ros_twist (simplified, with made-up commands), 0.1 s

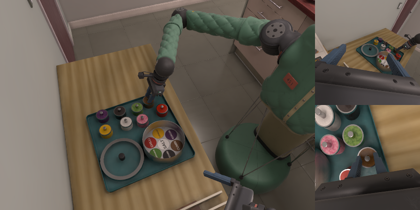R 686 -365 60, 38 -7 -92, -19 -98 0, 31. L 791 175 341, 52 -79 -33, -84 -54 -3, 110. Camera 950 249 950, -26 -51 -82, -89 46 -1

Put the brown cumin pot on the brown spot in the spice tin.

right_twist: {linear: {x: 0.000, y: 0.000, z: 0.000}, angular: {x: 0.00, y: 0.00, z: 0.00}}
right_gripper: {position: 0.006}
left_twist: {linear: {x: 0.000, y: 0.000, z: 0.000}, angular: {x: 0.00, y: 0.00, z: 0.00}}
left_gripper: {position: 0.110}
